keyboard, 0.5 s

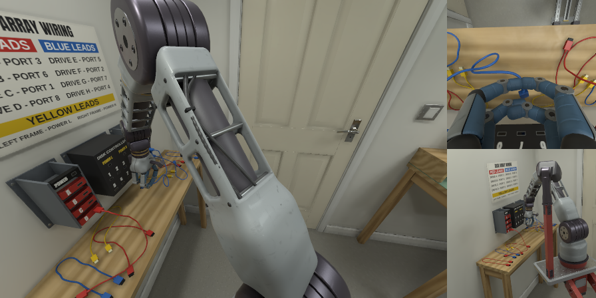R -320 467 499, -9 100 1, -17 0 -99, 0, tips 18 -4 131, 18 5 132, -18 -13 113, -18 0 129. Base. Camera 1414, 0 51 86, 100 0 0

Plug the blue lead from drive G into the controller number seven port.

> d22 f74 s9 i1 q4 j5
